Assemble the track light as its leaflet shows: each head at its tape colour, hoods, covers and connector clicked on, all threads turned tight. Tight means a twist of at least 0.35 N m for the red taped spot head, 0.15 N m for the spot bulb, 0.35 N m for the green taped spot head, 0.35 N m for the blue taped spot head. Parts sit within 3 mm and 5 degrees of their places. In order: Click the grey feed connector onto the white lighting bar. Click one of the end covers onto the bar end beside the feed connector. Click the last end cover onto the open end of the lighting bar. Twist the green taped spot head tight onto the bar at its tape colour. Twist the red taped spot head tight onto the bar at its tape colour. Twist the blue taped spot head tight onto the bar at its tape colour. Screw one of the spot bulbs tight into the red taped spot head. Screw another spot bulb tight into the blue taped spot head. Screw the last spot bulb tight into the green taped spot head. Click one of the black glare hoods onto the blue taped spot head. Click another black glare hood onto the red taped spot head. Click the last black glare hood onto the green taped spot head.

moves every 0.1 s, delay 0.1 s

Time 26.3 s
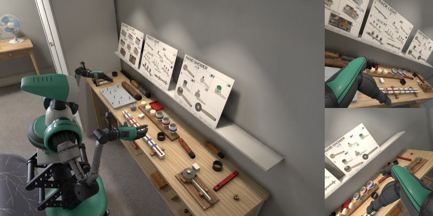C535 R465690482520537591597504477096t515488623i521606624m504606625r487607622l472604602e403751425 L393704626560541432423506436096t515512623i521394624m504394625r487393622l472396602e315763625

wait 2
Li501500500r500511501l500502501
Li502500500m501500500r500542494l502524507
Li502500500m502500500r502563467l506554496
Lr503550448l507560468
Ll505537455
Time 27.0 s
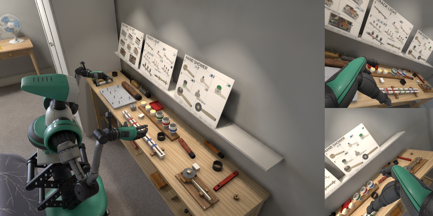C535 R465690482520537591597504477096t515488623i521606624m504606625r487607622l472604602e403751425 L393704626560541432423506436096t515512623i523395624m506394625r489458590l477451596e315763625

Ll501510466
Ll500500486
Lr500499495l500499494
R499496499e497495496 L499496500e497496500
R498487499500500499500e491485491 L498487499r500500498e492487500
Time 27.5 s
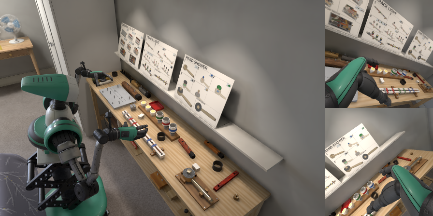C535 R465689481520537591597504477096t515488623i521606624m504606625r487607622l472604602e403750425 L393703626560541432423506436096t515512623i523394624m506394625r490460567l479461560e314762625

R497478499e487474489 L497478499500500499500r500500499e488477499
R497474499e487468488 L498474499e488471499
R499474499e489467489 L499474500e489470500
R501477500e490470491 L501477500e490472500
R502482501e490474493 L502482501e491476497
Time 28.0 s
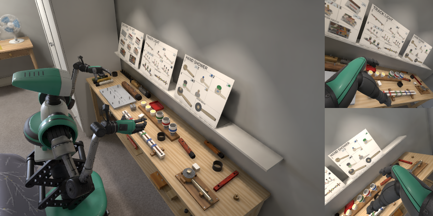C535 R464676481520537591597503477096t515488623i521606624m504606625r487607622l472604602e397734419 L392690626560541432423507436096t515512623i523394624m506394625r490460566l479461560e309748626

R502490501e488480495 L502489501e491481493
R502497501500500501500e491490497 L502497501500500501500e493490495
Re497497499 Le496497498
hold
hold
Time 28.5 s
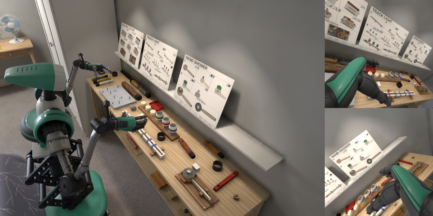C535 R465674482520537591597504477096t515488623i521606624m504606625r487607622l472604602e394728417 L393688626560541432423506436096t515512623i523394624m506394625r490460566l479461560e306742624

hold
hold
R499498501501500500500
R498496504505499501500e499500499
R497492507510498503500e498500498 L500500500
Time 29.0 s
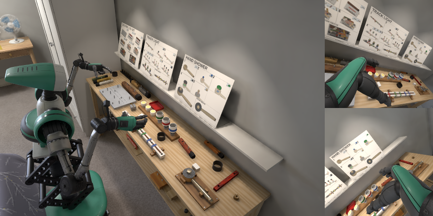C535 R465673482519534592597506478096t515488623i521606624m504606625r487607622l472604602e394728417 L393687626560541432423506436096t515512623i523394624m506394625r490460566l479461560e306742624

R495488510514496505500e499499499
R493483512519495506500e499499499
R491479513524494509500e498500498
R490475513529492512500e497500498
R489470511533490515500e497499498
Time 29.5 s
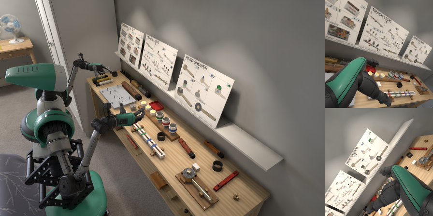C535 R460661489507498600596526494096t515488623i521606624m504606625r487607622l472604602e393728416 L393687626560541432423506436096t515512623i523394624m506394625r490460566l479461560e306743624

R489467507537489520500e496499498
R490464502540487524500e496500498
R492462495543485527500e496499498
R496462488546482531500e496500497
R502464481548480535500e496499497
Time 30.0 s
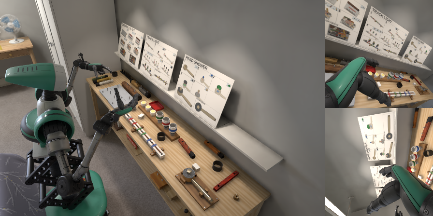C535 R456639488502429571570551549096t515488623i521606624m504606625r487607622l472604602e391727414 L393687626560541432423506436096t515512623i523394624m506394625r490460566l479461560e306743624

R509468474549477538500e496499497
R515474468551475540500e496499498
R522484463553473542500e495500498
R529494461554472543500
R535505461555471543500
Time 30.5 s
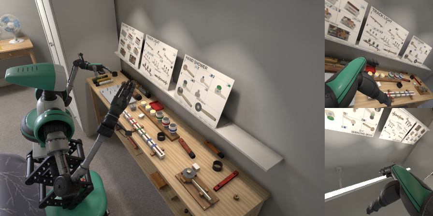C535 R467627468554416499505502600096t515488623i521606624m504606625r487607622l472604602e388726413 L393687626560541432423506436096t515512623i523394624m506394625r490460566l479461560e306743624

R538516463556472542500
R539527467558473542500
R537537472558476541500e496497497
R534546478558479539500e495496496
R530552483557483537500e496497497
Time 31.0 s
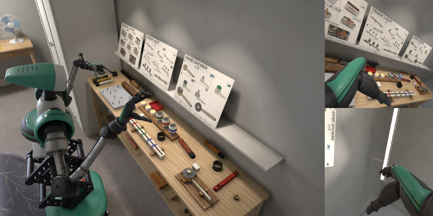C535 R489646451599495486502410544096t515488623i521606624m504606625r487607622l472604602e386725411 L393687626560541432423506436096t515512623i523394624m506394625r490460566l479461560e306742624

R524556488555488536500e497498497
R518558493552492535500e498497497
R511558498548496534500e498497497
R505555501544499532500e499496498
R499551503539502529500e498496498
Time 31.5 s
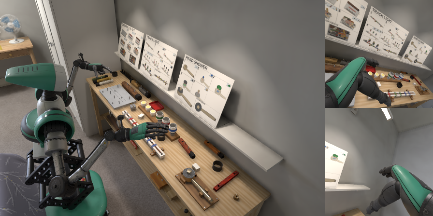C535 R497680449582552525558428461096t515488623i521606624m504606625r487607622l472604602e385724410 L393687626560541432423506436096t515512623i523394624m506394625r490460566l479461560e306742624

R495546503534504527500e498496497
R493541504528505524500e499496498
R492534504523505521500e499497498
R491527504518505518500e500497498
R492522503514505515500e500497498
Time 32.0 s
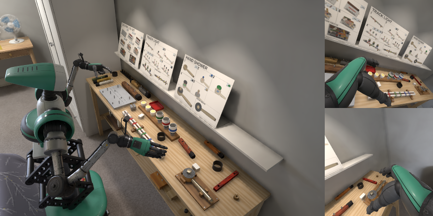C535 R493701452560563549572485432096t515488623i521606624m504606625r487607622l472604602e384723409 L393687626560541432423506436096t515512623i523394624m506394625r490460566l479461560e306743624

R494515503509504511500e500498499
R496509502505502506500e500498499
R498504500502501503500
hold
hold
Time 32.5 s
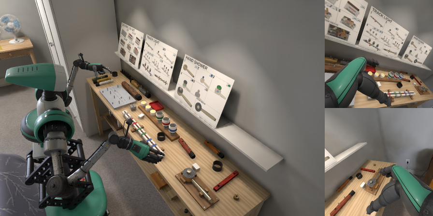C535 R491706453555564553569500428096t515488623i521606624m504606625r487607622l472604602e384722409 L393687626560541432423506436096t515512623i523394624m506394625r490460566l479461560e306743624

hold
L510504507502500502500t500496501i500507501m500504500
L522510514503501503500t500491501i500512501m500509500
L528522518504502504500t500489501i500514501m500512500
L528534519506502505500t500487500i501512500m500512500
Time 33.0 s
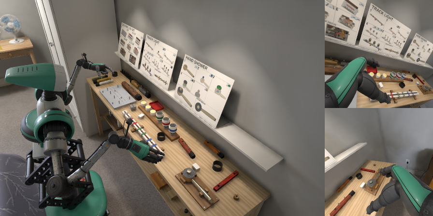C535 R491706453555564553569500428096t515488623i521606624m504606625r487607622l472604602e384722408 L400692631557547432422506438084t515504624i523407626m506403625r490460566l479461560e307740627

L527541518507501506500t500488500i501511500m500512500
L527543517506501506500t500488500i500504500m500512500
L526544516506502506500t500494500i500504500m500505500
L526545516507502506500t500499500i500501500m501500500
L526545516507501506500t500492500i500506500m500503500r500499499l500500499
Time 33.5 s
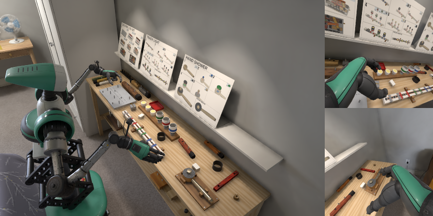C535 R491706453555564553569500428096t515488623i521606624m504606625r487607622l472604602e384722409 L414716640548560436418504443059t515490624i524417626m506416625r490460566l479461560e310739628

L526545516507501506500t500499500i500501500m500503500r500499500l501500500
L525546514507501506500t500493500i500504500m500504500r500500499l500500499
L525546512507502506500t500502500i500499500m501500500r500500501l501500500
L525545508506502506500m500499500
L524543504506501505500m500499500l500500501
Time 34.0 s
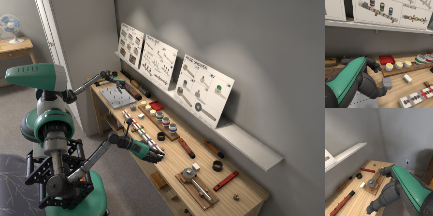C535 R491706453555564553569500428096t515488623i521606624m504606625r487607622l472604602e384722409 L428741647537572442415501447053t515486624i524419626m507418625r490460566l479461559e318739629

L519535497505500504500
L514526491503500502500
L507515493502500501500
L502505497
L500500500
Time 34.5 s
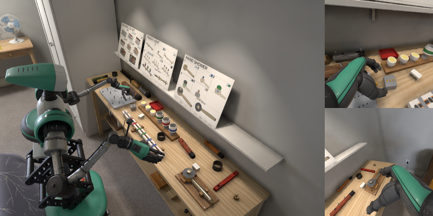C535 R491706453555564553569500428096t515488623i521606624m504606625r487607622l472604602e384722409 L434753645534577445415500447054t515488624i524419626m506418625r490460566l479461560e322741627

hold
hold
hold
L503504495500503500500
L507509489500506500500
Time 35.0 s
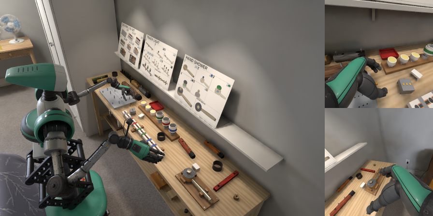C535 R491706453555564553569500428096t515488623i521606624m504606625r487607622l472604602e384722409 L434754644533577445414500449054t515488624i524419626m506418625r490460566l479461560e323741627

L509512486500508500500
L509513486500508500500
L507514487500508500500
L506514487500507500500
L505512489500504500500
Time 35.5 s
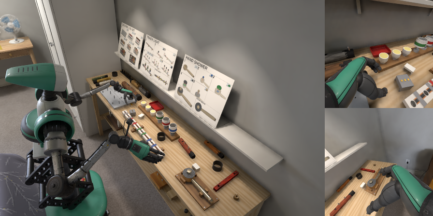C535 R491706453555564553569500428096t515488623i521606624m504606625r487607622l472604602e384722409 L438761637525577441408500462054t515488624i524419626m506418625r490460566l479461560e328742624

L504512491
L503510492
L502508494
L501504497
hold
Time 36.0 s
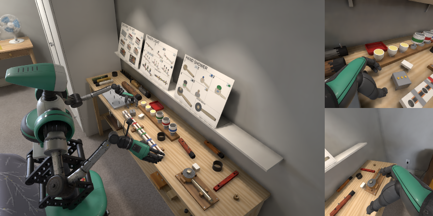C535 R491706453555564553569500428096t515488623i521606624m504606625r487607622l472604602e384722409 L439766633524577440407500463054t515488624i524419626m506418625r490460566l479461560e328744622

hold
L500499500
L500496501
L497487507500501499500
L494478510500502499500
L495472498500503500500
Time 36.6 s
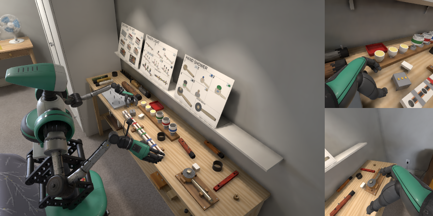C535 R491706453555564553569500428096t515488623i521606624m504606625r487607622l472604602e384722409 L438761636524577440407501464054t515488624i524419626m506418625r490460566l479461560e328742624

L498471482500504500500
L501482476500504500500
L502493479500503500500
L502499488
hold
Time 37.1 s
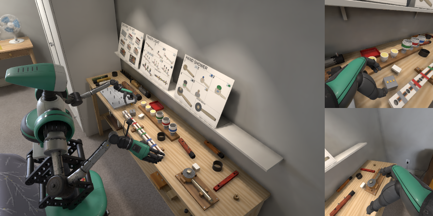C535 R491706453555564553569500428096t515488623i521606624m504606625r487607622l472604602e384722408 L438753626521577439405501469054t515488624i524419626m506418625r490460566l479461560e329742625

hold
hold
L502507495
L505514490499501500500
L506518487
L506518487
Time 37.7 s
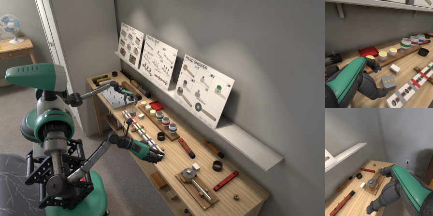C535 R491706453555564553569500428096t515488623i521606624m504606625r487607622l472604602e384722408 L440757623520576438405500470054t515488624i524419626m506418625r490460566l479461560e329744623

L505517487
L504515488
L503512490
L502509492
L501505495
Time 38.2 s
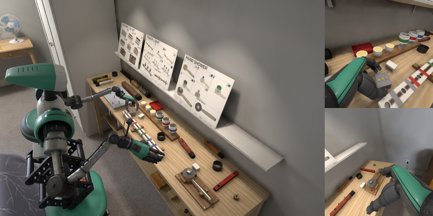C535 R491706453555564553569500428096t515488623i521606624m504606625r487607622l472604602e384722409 L442765617520576438405500470054t515488624i524419626m506418625r490460566l479461560e329747619

hold
Lt500501500
hold
Lt500497500i500503500m500503500
Lt500492500i500508500m500509500
Lt500488500i500512500m500512500
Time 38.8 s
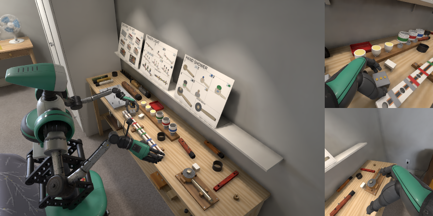C535 R491706453555564553569500428096t515488623i521606624m504606625r487607622l472604602e384722409 L442766616520576438405500470047t515484624i524422626m506422625r490460566l479461560e329747619

Lt500489500i500512500m500512500
Lt500494499i499503499m500502499r500500499l500500499
Lt502476494i498510497m499508496r500500497l500500497
Lt504460486i498517495m499515493l501500497
Lt504458484i498521494m499519493r500500497
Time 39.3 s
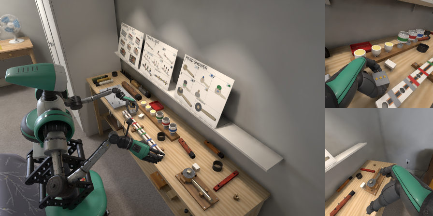C535 R491706453555564553569500428096t515488623i521606624m504606625r487607622l472604602e384722408 L442766616520576438405500470038t515479624i524426626m506426625r490460564l479461558e329747619

L500497500t504457483i498524493m499522492r500500497l501499497
L499486501500498501500
L497473499500494500500m500522492r500500497l500500498
L492466489500491500500t505457482r500500497l500500498
L487467477500489500500
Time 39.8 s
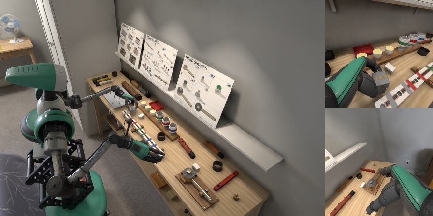C535 R491706453555564553569500428096t515488623i521606624m504606625r487607622l472604602e384722409 L441757615524576440407500462038t515479625i524427625m507427625r491460560l479460554e327746620

L484477467500488500500r500499497l500499498
L482491462500488500500
L486505470500492500500
L492512482500495500500r499499499l500499499
L497510492
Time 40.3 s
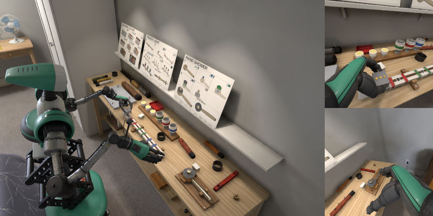C535 R491706453555564553569500428096t515488623i521606624m504606625r487607622l472604602e384722408 L434753600535577446416501446037t515479625i524427626m507426625r490459557l479459552e318751616

hold
Lr500499499
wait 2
L500501502
L500502504500499499500
L500503504
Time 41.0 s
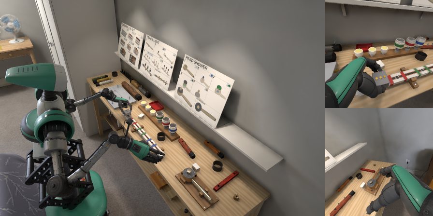C535 R491706453555564553569500428096t515488623i521606624m504606625r487607622l472604602e384722409 L434755600535577446416500446037t515479625i524427626m507426625r490457556l478458551e317751615

L499504504500499499500
L500504503500499498500
L500505501
L500505500500499499500t506458482i497524493
L499505500500499499500
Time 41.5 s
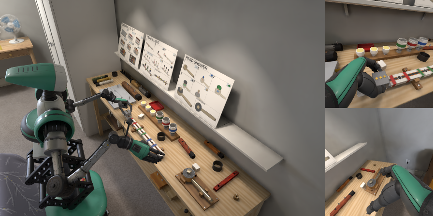C535 R491706453555564553569500428096t515488623i521606624m504606625r487607622l472604602e384722409 L434757601538576447417502444037t515479625i524427626m507426625r490457556l478458551e315752614

L499506500500499499500
L500506499500499499500
L500507499
L500509500
L500510500
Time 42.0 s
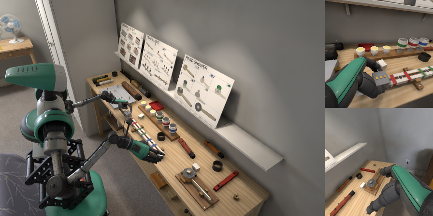C535 R491706453555564553569500428096t515488623i521606624m504606625r487607622l472604602e384722409 L434759601541575448418505443037t516479624i525427626m507426625r490457556l478458551e314753613

R500500501 L500510500
L500511500
L500512500
L500514500
L500516500
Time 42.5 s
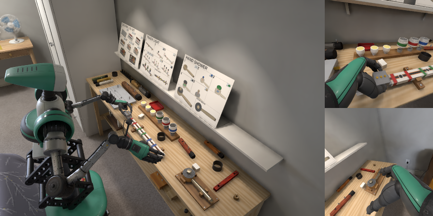C535 R490706453555564553569500428096t515488623i521606624m504606625r487607622l472604602e384722409 L434761601541575447418505443037t518479624i525426626m508426625r490457556l478458551e313753612

L499517500
L499518500
L500515499
L501500500500500501500
R502501501 L501500499
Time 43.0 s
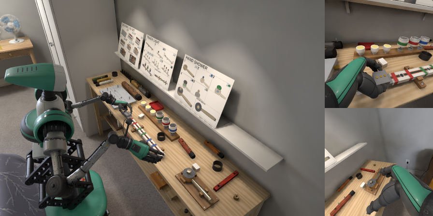C535 R490706453555564553569500428096t515488623i521606624m504606625r487607622l472604602e384722409 L433762602541574447418505444037t519478624i525426626m508426625r490457556l478458551e313753613

hold
hold
L500502499500499500500
hold
L500501499t502471491i498516496m499515495
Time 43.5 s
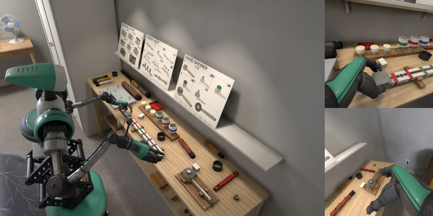C535 R491706453555564553569500428096t515488623i521606624m504606625r487607622l472604602e384722409 L434762602540575447418505444038t517479624i525426626m507426625r490457556l478458551e313753612

L500500499t500493499i499504499m500504499
L500499499500501500500t500501500i500499500m500499500
Lt500501500i500499500m500499500
L500495499t500502500i500499500m500499500
L500484499500498500500t500502500i500498500m500498500
L504476503500496500500t500507500i500494500m500494500r500501502l500501501
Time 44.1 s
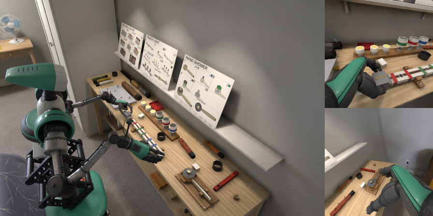C535 R491706453555564553569500428096t515488623i521606624m504606625r487607622l472604602e384722409 L434759601540575447418504443044t517482624i524423626m507423626r490457556l478458551e314753613

L515479511499491502500t499508500m500492499r500503503l500501504
L525487519499487503500t499506500m499495499r500502506l500501503
L530495522500486503500i499500500m499500500r500501504l501501505
L529502519500487503500t499500500r500500503
L523508510500491502500r500500502l501501504
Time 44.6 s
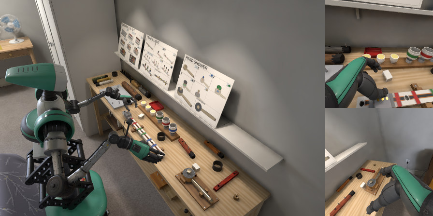C535 R491706453555564553569500428096t515488623i521606624m504606625r487607622l472604602e384722409 L446753610547576455431500427056t516489624i524418626m506418625r490460562l479460557e329752612

L516511502500495501500r500500502l500500502
L508507499r500500502
Lr500500502l500500501
Lr500500502
hold
L501502499
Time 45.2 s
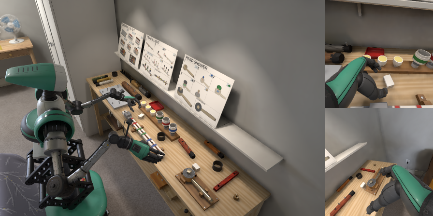C535 R491706453555564553569500428096t515488623i521606624m504606625r487607622l472604602e384722409 L451756611548577457434499424055t516489624i524418626m506418625r490460566l479461560e333753610

L504509497
L508515494500499499500
L510518492
L511518491
L510516491501500500500
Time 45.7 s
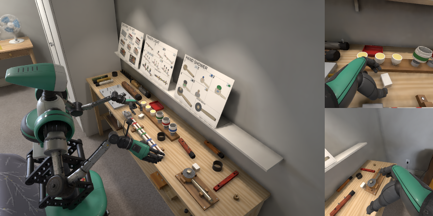C535 R491706453555564553569500428096t515488623i521606624m504606625r487607622l472604602e384722409 L455764608549576458435500424055t515489624i524418626m506418625r490460566l479461560e334754606

L509514493
L507511494
L505508495
L503504498
hold
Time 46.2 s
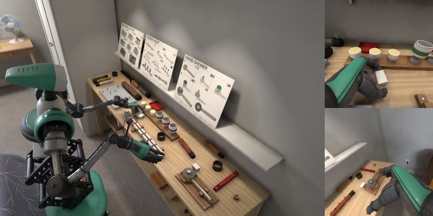C535 R491706453555564553569500428096t515488623i521606624m504606625r487607622l472604602e384722409 L459769605549577458435500424055t515489624i524418626m506418625r490460566l479461560e336755603

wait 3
Lt500496501i500503500m500504500
Lt500490501i500509500m500510500
Lt499488500i500512500m500512500
Lt499489500i500512500m500511500
Lt500497499i500503499m500502499
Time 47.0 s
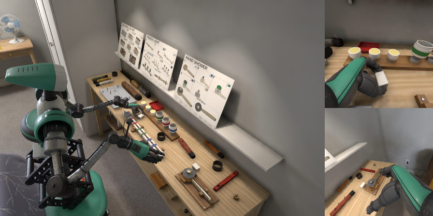C535 R491706453555564553569500428096t515488623i521606624m504606625r487607622l472604602e384722409 L459769605549576458435500424040t515482625i524427626m506427626r490460566l479461560e336755603

Lt502479495i499509497m500508496r500499498l500500498
Lt504462487i498516495m499515493r500500497
Lt505455482i498521494m499520492r500500497l501500497
L499496500t504457483r500500497
L496485502500502500500i497524493m500522492r500500497l501499498
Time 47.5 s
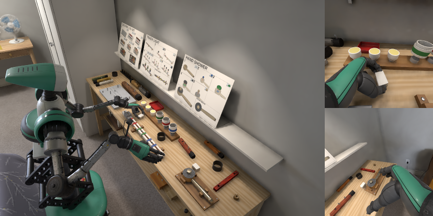C535 R491706453555564553569500428096t515488623i521606624m504606625r487607622l472604602e384722409 L458769605549577458435500424038t516480624i524427626m506427625r490460562l479461557e336755603

L491474502500504500500r500500497l501500498
L483467499500506500500t505457482r500500497l500500498
L476466496500507500500e487493518
L468470496500508500500r500499497l500500498
L461477500500509500500
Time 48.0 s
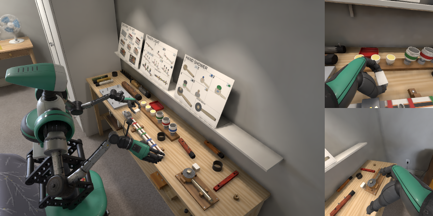C535 R491706453555564553569500428096t515488623i521606624m504606625r487607622l472604602e384722409 L448752604545576454427501431037t516479624i523427626m507427625r490460559l479460554e331752611

L458488510499509501500
L459497520499509501500r499499499l500499499
L463505524500508500500
L470511521500507500500
L481519513500505501500r500499499l500499499
